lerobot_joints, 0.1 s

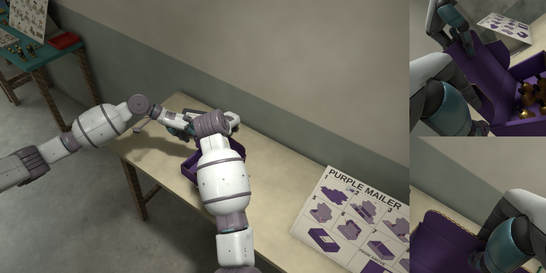R joints 69 16 -48 94 17 -84 45, 828 23 1012, 14 2 -99, 99 5 15, 0, tips 22 43 152, 26 60 152, 8 58 82. L joints 49 35 -25 90 86 -54 -55, 784 166 936, 33 -35 -88, -36 81 -45, 11, tips 22 -36 153, 23 -80 155, 8 -55 93. Torso joints 513. Base. Camera 224 -346 1809, 52 41 -75, 64 -76 3
{"right_j1.pos": 68.7, "right_j2.pos": 16.3, "right_j3.pos": -47.6, "right_j4.pos": 94.1, "right_j5.pos": 16.6, "right_j6.pos": -83.7, "right_j7.pos": 45.2, "right_grip.pos": 0, "right_thumb_x.pos": 21.5, "right_thumb_y.pos": 43.3, "right_thumb_z.pos": 152.1, "right_index_x.pos": 26.0, "right_index_y.pos": 60.1, "right_index_z.pos": 152.0, "right_middle_x.pos": 8.3, "right_middle_y.pos": 58.3, "right_middle_z.pos": 81.6, "left_j1.pos": 48.6, "left_j2.pos": 35.3, "left_j3.pos": -24.7, "left_j4.pos": 89.9, "left_j5.pos": 86.0, "left_j6.pos": -54.1, "left_j7.pos": -55.4, "left_grip.pos": 9, "left_thumb_x.pos": 21.5, "left_thumb_y.pos": -35.7, "left_thumb_z.pos": 153.0, "left_index_x.pos": 23.1, "left_index_y.pos": -79.6, "left_index_z.pos": 155.1, "left_middle_x.pos": 8.3, "left_middle_y.pos": -54.7, "left_middle_z.pos": 92.5, "t1.pos": 513.3, "forward.pos": 0.0, "left.pos": 0.0, "turn_left.pos": 0.0}

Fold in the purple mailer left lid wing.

{"right_j1.pos": 68.4, "right_j2.pos": 16.4, "right_j3.pos": -47.9, "right_j4.pos": 93.7, "right_j5.pos": 16.1, "right_j6.pos": -83.0, "right_j7.pos": 45.2, "right_grip.pos": 0, "right_thumb_x.pos": 25.3, "right_thumb_y.pos": 74.7, "right_thumb_z.pos": 138.8, "right_index_x.pos": 30.8, "right_index_y.pos": 35.6, "right_index_z.pos": 138.4, "right_middle_x.pos": 8.4, "right_middle_y.pos": 57.4, "right_middle_z.pos": 80.6, "left_j1.pos": 44.9, "left_j2.pos": 33.8, "left_j3.pos": -24.8, "left_j4.pos": 95.4, "left_j5.pos": 76.8, "left_j6.pos": -45.3, "left_j7.pos": -48.8, "left_grip.pos": 10, "left_thumb_x.pos": 21.5, "left_thumb_y.pos": -35.3, "left_thumb_z.pos": 152.7, "left_index_x.pos": 23.0, "left_index_y.pos": -80.3, "left_index_z.pos": 155.3, "left_middle_x.pos": 8.2, "left_middle_y.pos": -54.8, "left_middle_z.pos": 92.7, "t1.pos": 512.7, "forward.pos": -0.1, "left.pos": 0.0, "turn_left.pos": 0.0}
